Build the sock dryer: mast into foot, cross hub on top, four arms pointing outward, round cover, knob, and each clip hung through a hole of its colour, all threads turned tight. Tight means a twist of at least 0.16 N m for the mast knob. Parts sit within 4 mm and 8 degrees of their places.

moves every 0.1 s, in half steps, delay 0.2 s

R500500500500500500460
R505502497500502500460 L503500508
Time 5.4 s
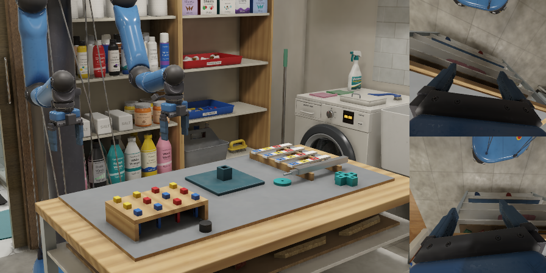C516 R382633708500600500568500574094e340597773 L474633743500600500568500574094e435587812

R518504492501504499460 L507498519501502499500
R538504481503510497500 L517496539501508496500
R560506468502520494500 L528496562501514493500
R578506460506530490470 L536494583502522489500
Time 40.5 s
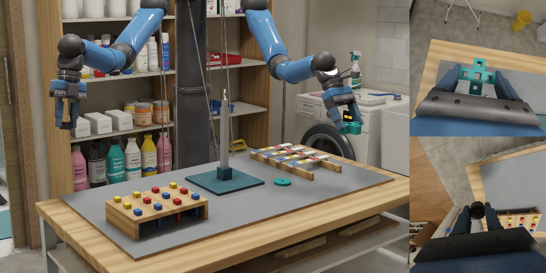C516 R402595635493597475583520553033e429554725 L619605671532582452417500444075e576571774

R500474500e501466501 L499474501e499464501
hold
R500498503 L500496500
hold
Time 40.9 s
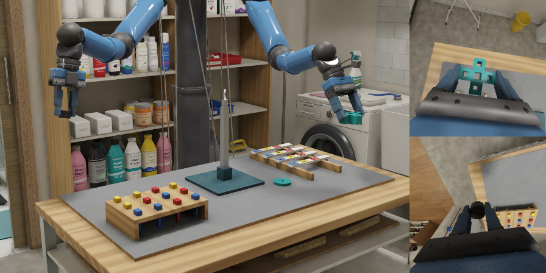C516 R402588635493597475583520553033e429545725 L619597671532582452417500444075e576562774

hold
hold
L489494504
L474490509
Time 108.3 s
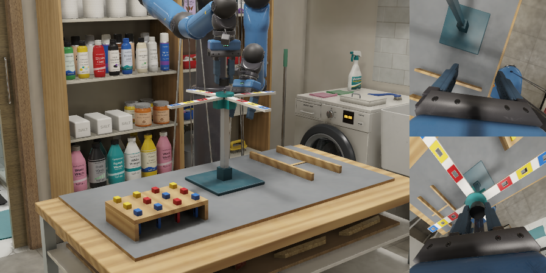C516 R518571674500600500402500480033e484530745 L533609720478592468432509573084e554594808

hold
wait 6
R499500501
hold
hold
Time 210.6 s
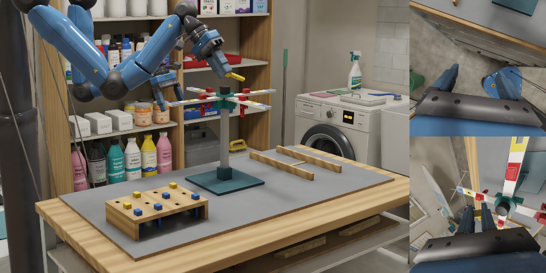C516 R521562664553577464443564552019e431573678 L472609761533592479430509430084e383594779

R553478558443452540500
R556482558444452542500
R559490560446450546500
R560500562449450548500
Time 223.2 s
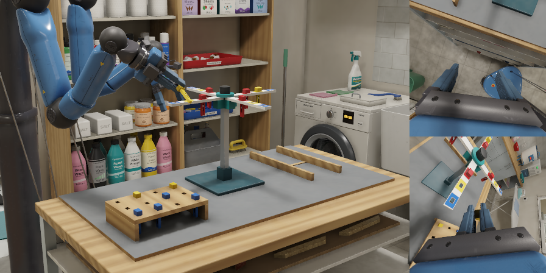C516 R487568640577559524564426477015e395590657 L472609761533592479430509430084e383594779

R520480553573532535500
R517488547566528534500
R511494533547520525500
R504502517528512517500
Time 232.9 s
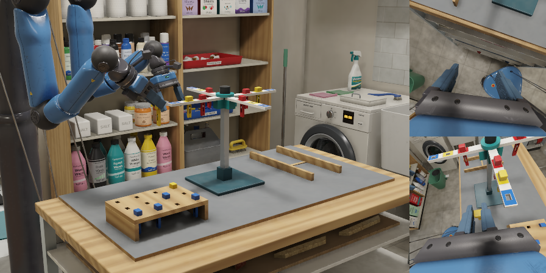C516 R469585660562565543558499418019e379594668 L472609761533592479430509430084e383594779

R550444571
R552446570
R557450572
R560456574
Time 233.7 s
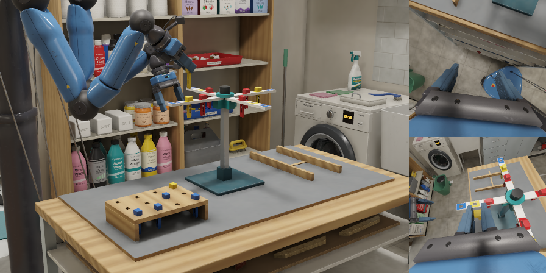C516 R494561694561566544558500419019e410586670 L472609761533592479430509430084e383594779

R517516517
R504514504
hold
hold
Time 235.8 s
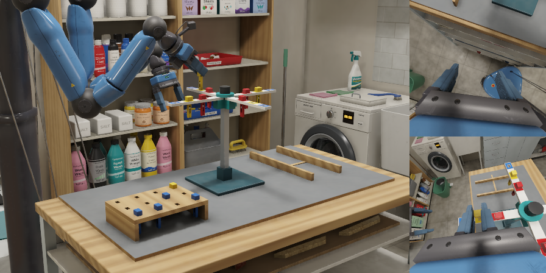C516 R501567704562565544558500418019e409587674 L472609761533592479430509430084e383594779

R499544499
R499538499
R500526500500500500523
R500514500
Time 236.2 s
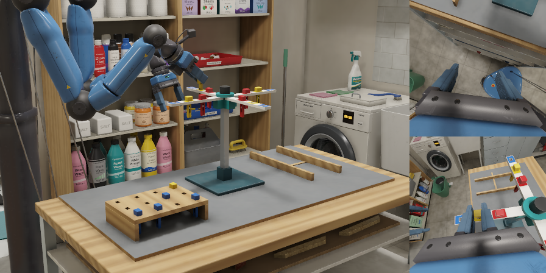C516 R501574704562565544558500418019e404589674 L472609761533592479430509430084e383594779

hold
hold
hold
hold
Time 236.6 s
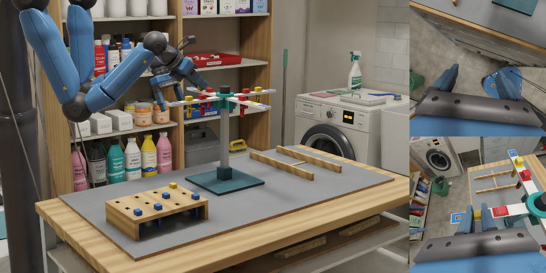C516 R501578704562565544558500418026e402590674 L472609761533592479430509430084e383594779

hold
hold
R500488500
R499478499
R490482491
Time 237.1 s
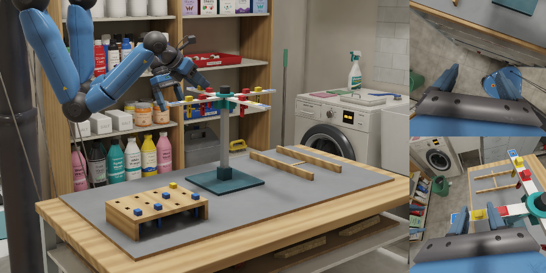C516 R501578704562565544558500418042e402590674 L472609761533592479430509430084e383594779

R476494482499502501500
R458510466496502502500
R443522450495502503500
R432532438496502504500
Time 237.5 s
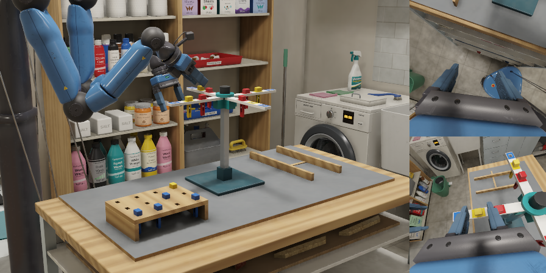C516 R499575702562565543557500418042e402590673 L472609762533592479430509430084e383594779

R431540433496502504500
R435544429495502506500
R442548427495502506500
R450550421495500506500
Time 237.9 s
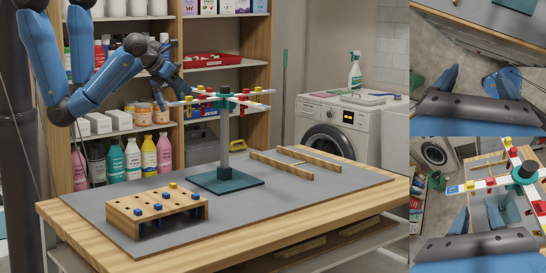C516 R485581689561568540556498417042e388593671 L472609761533592479430509430084e384594779

R458552418496500507500
R468552416496500507500
R478554411495500509500
R490554409494500510500
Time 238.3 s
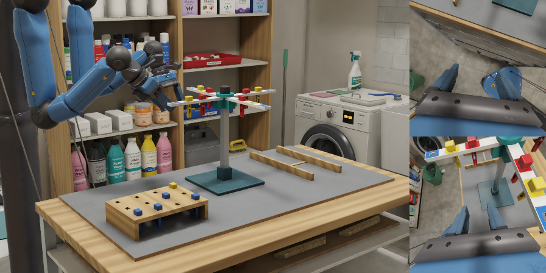C516 R473592672558572538556498417042e376594671 L472609762533592479430509430084e383594779

R504552408494500510500
R514552408492498512500
R523554411492498512500
R527554415492496512500
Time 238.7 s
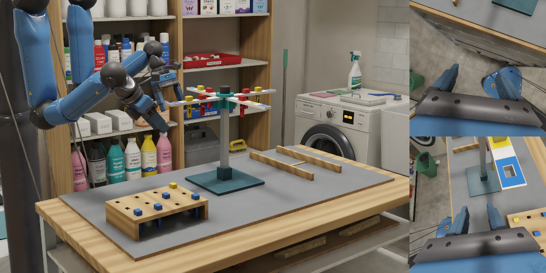C516 R471604652553577535556499417042e378594668 L472609761533592479430509430084e383594779

R529554419492496512500
R530554430494498510500
R526554443493498507500
R519548461495498506500
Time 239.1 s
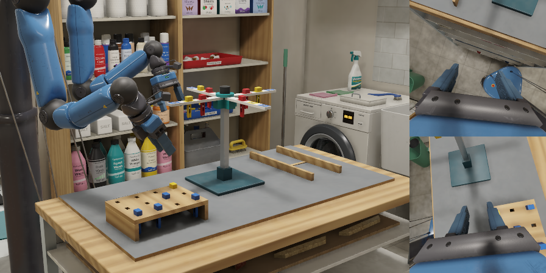C516 R475614635546582533559500419042e389592659 L472609761533592479430509430084e383594779

R511540475496500504500
R506530487496500502500
R502520494
hold
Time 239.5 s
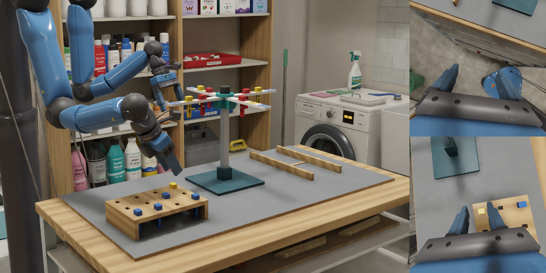C516 R481627623540586531560501420042e395590654 L472609761533592479430509430084e383594779

hold
hold
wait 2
R501512501
R503526503
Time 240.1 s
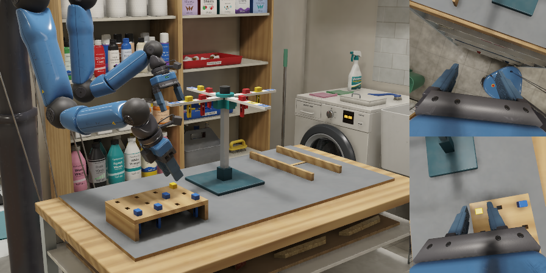C516 R481629623540587530560500420042e395590654 L472609761533592479430509430084e383594779

R501530501499500501500
R500524500499500501467
R500516500
R500508500
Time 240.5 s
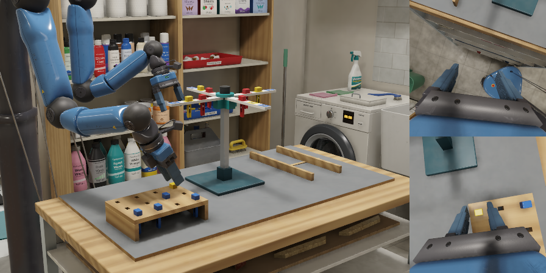C516 R482634623540587530560500420042e395590654 L472609761533592479430509430084e383594779

hold
hold
hold
hold
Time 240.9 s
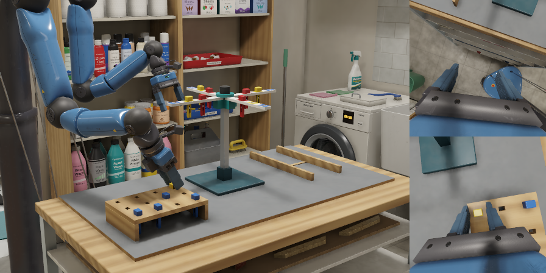C516 R482636623540587530560500420031e395590654 L472609761533592479430509430084e384594779

hold
hold
R500486500
R500470500
R500454500
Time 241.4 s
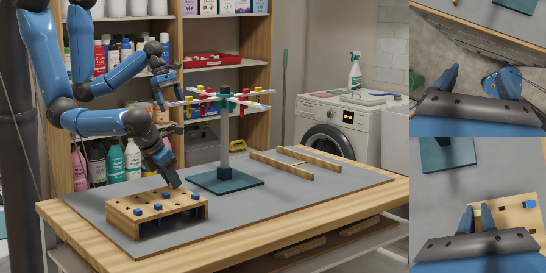C516 R482636623540587530560500420019e395590654 L472609761533592479430509430084e383594779

R499440501
R500432500
R501432501
R506432502
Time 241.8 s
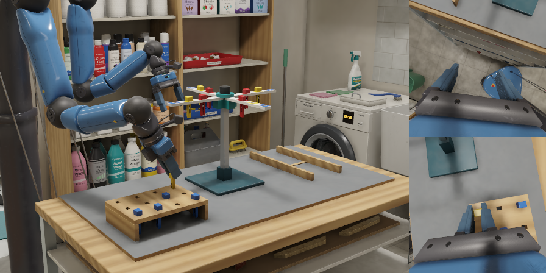C516 R481627623540587529560500420019e396590654 L472609761533592479430509430084e383594779

R514430505501500499500
R535426512
R558422519503502497500
R574424522501502496500
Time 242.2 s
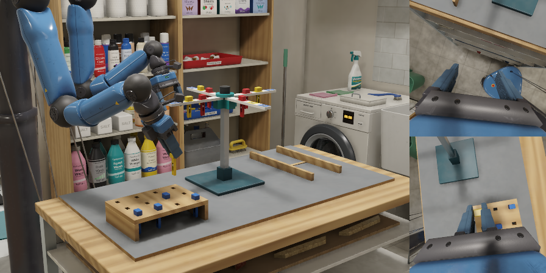C516 R482614623540587529560500420019e399588652 L472609761533592479430509430084e383594779

R579426522500502494500
R578424521498504493500
R576422519497504492500
R573420517497504495500
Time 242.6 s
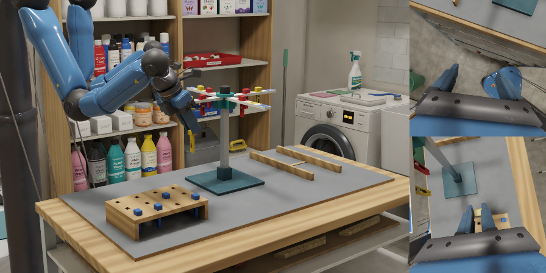C516 R495597627542586530559499419019e412582648 L472609761533592479430509430084e383594779

R570418517497504495500
R569420521497504497500
R571422528
R573430538499500501500
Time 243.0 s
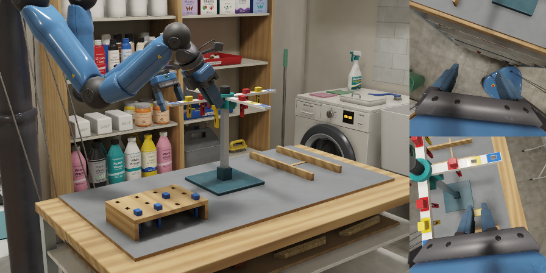C516 R514577632547584526556494418019e426572646 L472609761533592479430509430084e383594779

R572442545500500506500
R570464551503498508500
R560486550503496508500
R539508534503498505500
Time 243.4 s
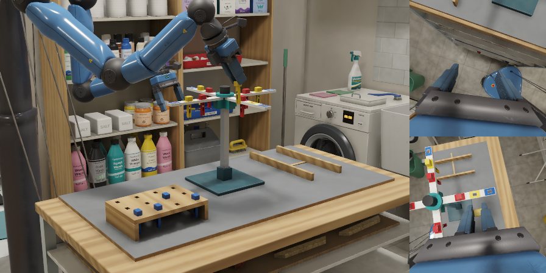C516 R530563640545585525556495417019e441557647 L472609761533592479430509430084e383594779

R519518517
R506514505
hold
hold
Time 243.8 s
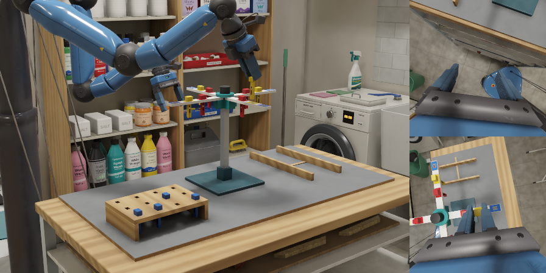C516 R540563648541587528557499418019e448549651 L472609762533592479430509430084e383594779

hold
hold
hold
hold
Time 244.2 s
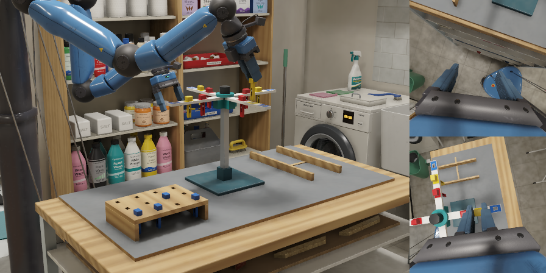C516 R540563648541587528557499418019e448550651 L472609761533592479430509430084e383594779

hold
R499504499
R499508499
R500512500
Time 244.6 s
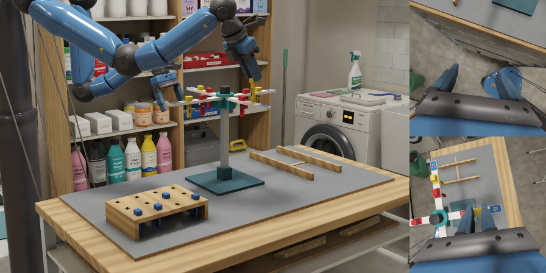C516 R540563648541587528557499418019e448550651 L472609761533592479430509430084e383594779

R500512500
R500514500
R500512500
R499508499
